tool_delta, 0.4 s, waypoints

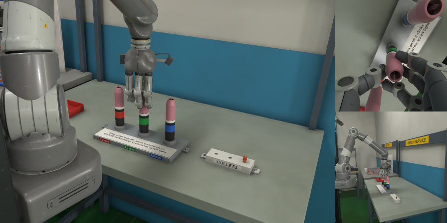R -75 424 1025, 0 100 -1, -9 0 -100, 17, tips 0 -17 173, 30 16 178, 0 23 179, -30 -8 170. Camera 570, 1 41 91, 100 -3 0

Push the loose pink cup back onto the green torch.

R499498518500500500485t500528485i500478491m500475491r500500501
